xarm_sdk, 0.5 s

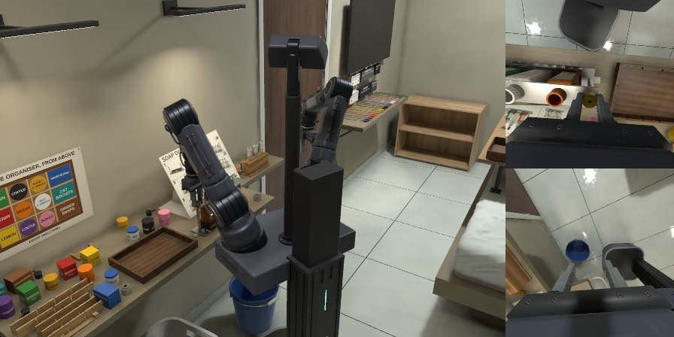R 401 -441 196, 0 0 -100, -100 -4 0, 55. L 349 181 147, -1 0 -100, -35 94 0, 25. Base. Camera -1052 829 982, 76 -50 -41, -56 -83 -2
right.set_servo_cartesian([401.4, -440.5, 196.0, -179.9, 0.3, -87.5])
right.set_gripper_position(426)
left.set_servo_cartesian([349.2, 181.0, 147.2, -180.0, -0.4, -159.5])
left.set_gripper_position(193)
base.move(0.0, 0.0, 0.0)

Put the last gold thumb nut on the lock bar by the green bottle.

right.set_servo_cartesian([401.6, -440.6, 196.0, -179.9, 0.3, -87.5])
left.set_servo_cartesian([350.0, 181.7, 152.1, -180.0, -0.4, -159.5])
left.set_gripper_position(309)
base.move(0.0, -0.1, 0.0)
